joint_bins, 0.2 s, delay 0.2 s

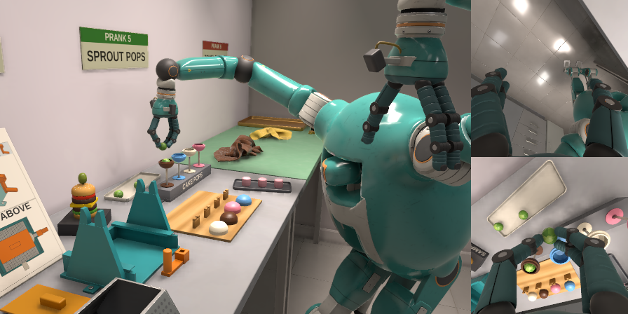R joints 138 88 -112 85 -70 84 -5, 543 -419 1000, 7 -3 -100, -90 -43 -5, 16, tips 0 -18 145, 12 16 147, -12 14 146. L joints 47 135 -1 100 -44 103 -70, 345 398 1166, 0 0 -100, 0 -100 0, 126, tips 0 75 145, 12 -74 147, -12 -74 147. Torso joints 404. Base. Camera 758 812 1283, -35 -90 -26, -94 35 3

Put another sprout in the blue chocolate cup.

133 130 127 140 130 129 138 1 128 128 128 128 128 128 128 128 128 128 128 128 128 128 128 128 255 128 128 128 128 128 128 128 128 128 128 128 128 128
